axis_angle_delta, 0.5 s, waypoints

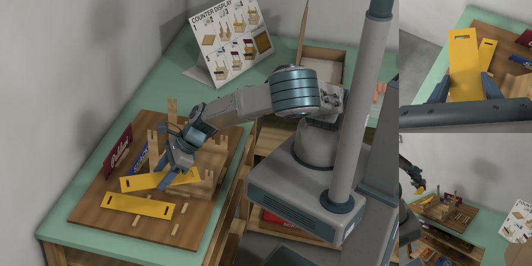R 357 358 169, 36 45 -82, 79 -62 0, 57. Base. Camera -426 1151 1170, 50 -62 -61, -77 -63 1

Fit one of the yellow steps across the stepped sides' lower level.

position: 1.9 -10.7 7.3; rotation: -0.01 0.01 1.00 25.0; gripper: 4.7
base: 0.0 0.0 0.0
